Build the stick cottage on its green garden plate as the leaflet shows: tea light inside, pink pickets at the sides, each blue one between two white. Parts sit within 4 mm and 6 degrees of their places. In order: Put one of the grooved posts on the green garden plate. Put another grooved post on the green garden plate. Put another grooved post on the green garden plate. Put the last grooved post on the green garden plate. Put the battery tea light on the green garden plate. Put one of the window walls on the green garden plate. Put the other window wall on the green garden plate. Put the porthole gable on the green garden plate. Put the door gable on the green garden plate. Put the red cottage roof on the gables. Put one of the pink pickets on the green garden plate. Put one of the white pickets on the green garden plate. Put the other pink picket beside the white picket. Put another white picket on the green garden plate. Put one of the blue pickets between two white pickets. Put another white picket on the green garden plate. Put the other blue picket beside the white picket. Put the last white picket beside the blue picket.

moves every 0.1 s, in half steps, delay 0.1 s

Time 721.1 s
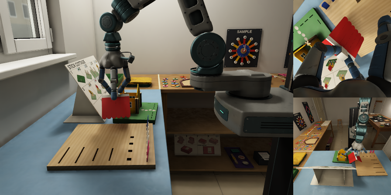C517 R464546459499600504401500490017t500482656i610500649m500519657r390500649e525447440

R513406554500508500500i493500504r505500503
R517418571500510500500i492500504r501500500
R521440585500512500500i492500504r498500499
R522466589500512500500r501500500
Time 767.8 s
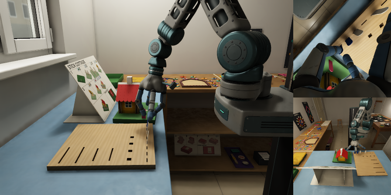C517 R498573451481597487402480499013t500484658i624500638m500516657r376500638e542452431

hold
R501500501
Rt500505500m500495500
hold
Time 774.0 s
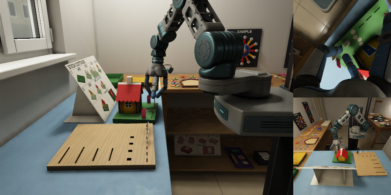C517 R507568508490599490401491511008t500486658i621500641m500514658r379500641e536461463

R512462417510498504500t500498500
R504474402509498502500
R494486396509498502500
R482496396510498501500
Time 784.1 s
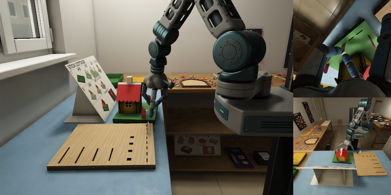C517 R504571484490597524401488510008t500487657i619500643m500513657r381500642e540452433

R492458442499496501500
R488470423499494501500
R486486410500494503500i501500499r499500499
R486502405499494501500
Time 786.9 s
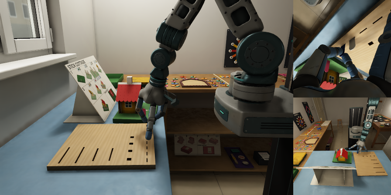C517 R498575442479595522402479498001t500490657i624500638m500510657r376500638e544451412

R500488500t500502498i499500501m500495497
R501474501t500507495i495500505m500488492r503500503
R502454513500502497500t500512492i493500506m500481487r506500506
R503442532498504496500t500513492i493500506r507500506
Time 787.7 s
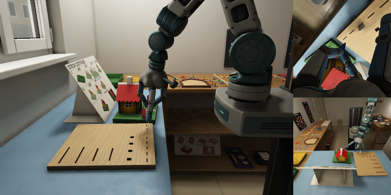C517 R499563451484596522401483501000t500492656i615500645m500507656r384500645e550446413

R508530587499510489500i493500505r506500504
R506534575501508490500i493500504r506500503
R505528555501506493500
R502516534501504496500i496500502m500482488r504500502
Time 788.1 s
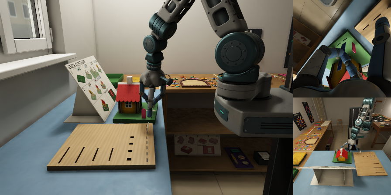C517 R502567472495597522401493509000t500492656i607500652m500507656r393500651e540450425

R501506514i495500502r506500503
Ri495500503r507500504
R500500500
Ri496500502r504500502
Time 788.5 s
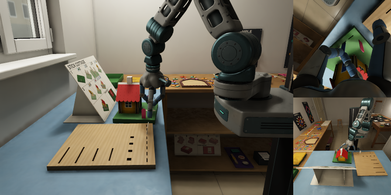C517 R502569477498597523401495511000t500492656i601500654m500507656r399500654e537451429

Ri498500500
R500504500501500501500
R499506499504500501500
R500508497
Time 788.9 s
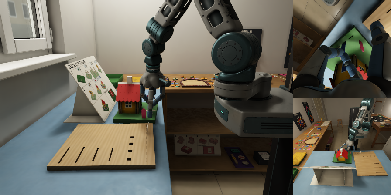C517 R502570477497597523401495511000t500492656i597500656m500507656r403500656e537451429

R500510500
R501512501
R500500500
hold
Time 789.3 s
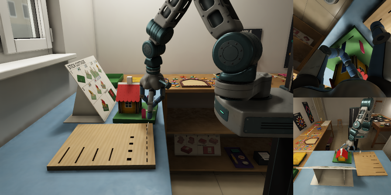C517 R502571477497597525401494511000t500493656i598500655m500507656r403500656e536452429

R500500500
hold
hold
hold
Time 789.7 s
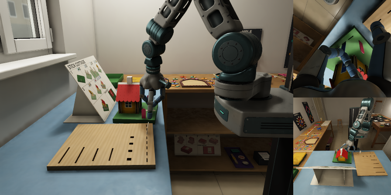C517 R502571477497597525401494511000t500493656i598500655m500507656r403500656e537452429

hold
R500498500
R500496500
R501496501500500497500
R501500501
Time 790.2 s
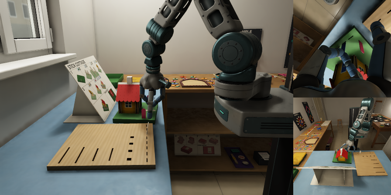C517 R502570477497597525401494511000t500493656i598500655m500507656r403500656e537452428

R499506501
R499510501
R500512500
R500512500
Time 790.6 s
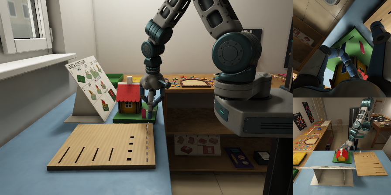C517 R502571477498597524401496511000t500493656i598500655m500507656r403500656e536452429

R500510500
R500510500
R500512500
R500510500
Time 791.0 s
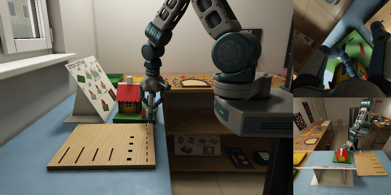C517 R502574477498597524401496511000t500493656i598500655m500507656r403500656e534453430

R500500500
hold
hold
hold
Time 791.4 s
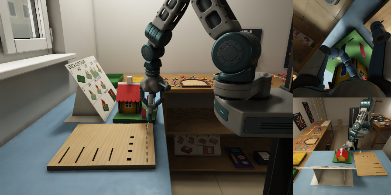C517 R502574477498597524401495511000t500493656i598500655m500507656r403500656e534453430

hold
R500500500
Rt500506497m500489494
Rt500501499m500498499
Rt500498500m500502500
Rt500497500m500503500
hold
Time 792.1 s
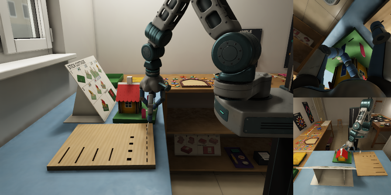C517 R502574477498597524401496511000t500491656i598500655m500509657r403500656e534453430

hold
R500496500t500499500i510500495m500502500r490500495
R500484500t500498501i517500490m500502501r483500490
R500472497t500498501m500503501r479500487
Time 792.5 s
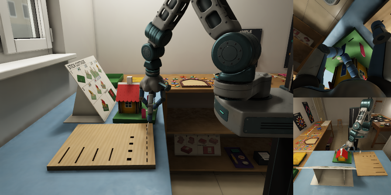C517 R502573477498597524401496511003t500489656i602500653m500511656r399500654e534453430

R499458486499498501500t500498501i516500489r483500488
R498452466497496503500t500496501i512500492m500504501r488500491
R495458442495496503500i509500493m500503500
R492474421493494505500i505500496r496500496
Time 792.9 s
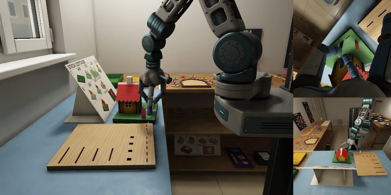C517 R502564472496597523401494509010t500485657i620500641m500515658r379500641e540449425

R490492408493492507500
R491506404493492507500i501500499
R491516404492492506500
R490524408492492506500
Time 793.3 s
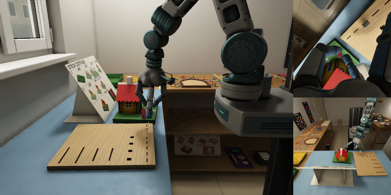C517 R499563452490598518401489504013t500484658i624500639m500516657r376500638e547446415

R494526417492492506500
R494524431493494505500
R496518454495496503500
R497510473
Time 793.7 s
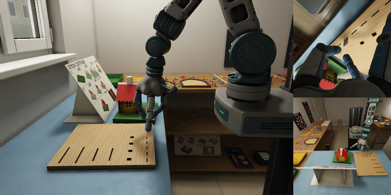C517 R498568436486598513401486500013t500484658i624500639m500516657r376500638e547447410

R499504489
R500502497499500501500
hold
hold
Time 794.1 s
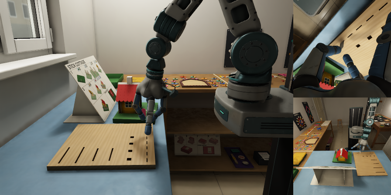C517 R497569433485598512401485500013t500484658i624500639m500516657r376500638e547447409

hold
R503510500500498506500e507506498
R506520500501498511500e507510501
R507526498e497510503
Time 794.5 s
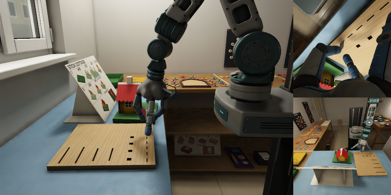C517 R498571433482598512402482499013t500484658i624500639m500516657r376500638e547448409

R501526501e485514505
R499518501e489508504
R500506500
hold
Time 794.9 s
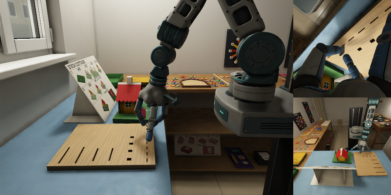C517 R498575433480597512402480499013t500484658i624500639m500516657r376500638e546450411

Rt500505500m500495500
hold
Rt500506500
Rt500506500m500495500
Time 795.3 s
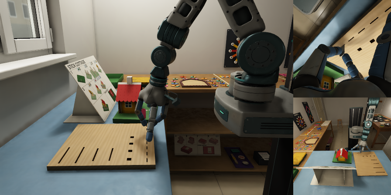C517 R498575433480597512402480499005t500488658i624500639m500512657r376500638e546450411

Rt500506500m500495500
Rm500495500
Rt500503498m500496498
Rt500508494i498500502m500488492r502500502
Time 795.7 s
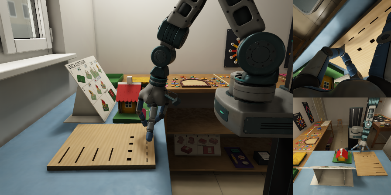C517 R498575433480597512402480499000t500492659i624500639m500510659r376500638e546450411

Rt500513491i494500505m500480486r506500505
Rt500513491i493500506m500479486r507500506
R500498500t500513492i493500506m500480487r507500506
R500488500i493500505r507500505
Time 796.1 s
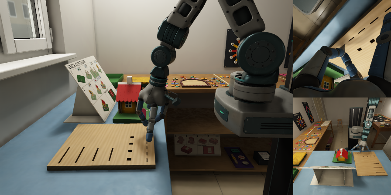C517 R498575433480597512402480499000t500494656i618500643m500508657r382500643e546450411

R500474500t500512493i493500505r507500505
R502456515i493500505r507500505
R504448538500504497500i493500505r507500505
R505456566499506492500i493500505r507500505
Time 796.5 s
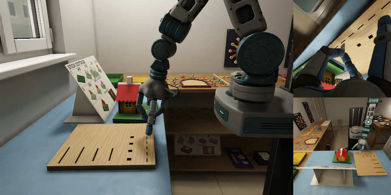C517 R498568435480597512402480499000t500494656i610500649m500508657r389500649e550448409

R505472588501508490500
R506492599501510490500i499500500r502500501
R509508599499510489500i503500498r497500498
R508524590498510490500
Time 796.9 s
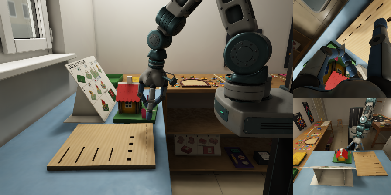C517 R500563454488598513401487505000t500494656i605500653m500508657r395500653e549446415

R506530578501508493500i498500501r500500499
R505524555501506496500i498500501
R502514534500504497500
R502506515i498500501r506500503
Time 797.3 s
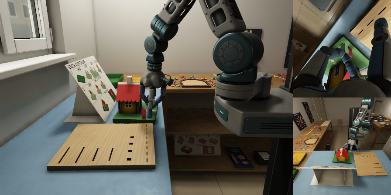C517 R502569468493599513401492511000t500494656i605500652m500508657r394500652e541450426

Ri497500501m500480487r508500504
R500500500
Ri497500502
Ri495500502
